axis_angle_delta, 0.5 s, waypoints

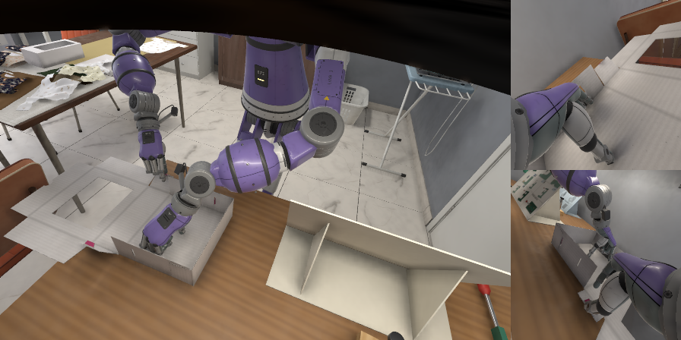R 423 -100 53, 5 22 -97, 71 68 19, 18, tips 17 22 125, 15 67 125, 6 43 74, -10 40 66. L 579 56 12, -3 -11 -99, -97 22 1, 69, tips 15 8 123, 15 -107 123, 6 -43 74, -10 -40 66. Base. Camera 797 402 607, -67 -34 -66, -52 85 10

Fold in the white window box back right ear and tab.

right position: -2.3 -0.7 -1.3; rotation: 0.68 -0.72 -0.11 9.8; gripper: 1.1; thumb: -0.3 0.7 -0.1; index: 0.0 0.0 0.0; middle: 0.0 0.0 0.0; ring: 0.0 0.0 0.0
left position: -0.1 0.3 -1.3; rotation: -0.07 -1.00 -0.04 1.2; gripper: 6.8; thumb: -0.2 -0.2 0.0; index: 0.1 -0.6 -0.3; middle: 0.0 0.0 -0.1; ring: 0.0 0.0 0.0
base: 0.0 0.0 0.0
